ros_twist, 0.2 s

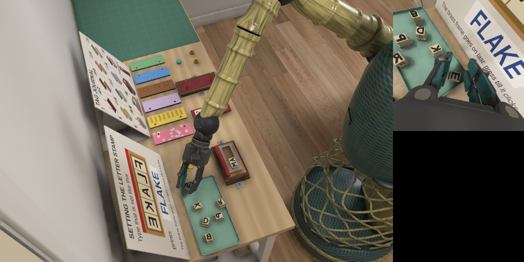R 758 269 53, 26 64 -72, 93 -37 0, 36. Camera 599 847 1203, 11 -57 -81, -99 -10 -6

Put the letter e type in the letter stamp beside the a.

twist: {linear: {x: 0.000, y: -0.001, z: -0.025}, angular: {x: 0.00, y: 0.00, z: 0.00}}
gripper: {position: 0.036}
